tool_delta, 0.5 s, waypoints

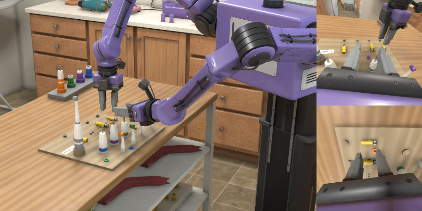R -171 675 1663, 0 100 0, 96 0 -29, 32. L -108 620 1507, -71 25 66, 69 1 73, 42. Base. Camera 742, 0 37 93, 100 0 0

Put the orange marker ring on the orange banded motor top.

R490516514500499492500 L501500500500500500500 B500500500
